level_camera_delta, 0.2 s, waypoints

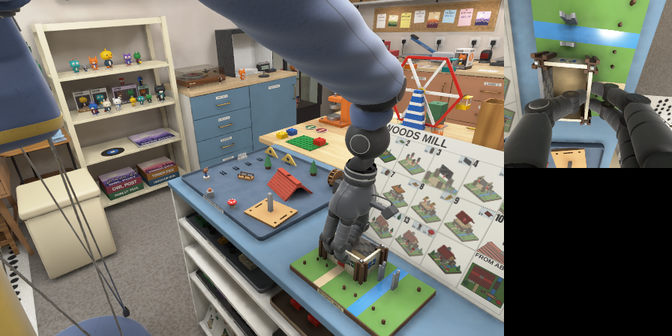R 172 473 556, -9 99 5, -78 -4 -62, 0, tips 0 -11 176, 15 11 177, -15 10 178. Camera 544, -3 43 90, 100 7 0

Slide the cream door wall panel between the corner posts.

R500506500t500520490i500486494m500485493
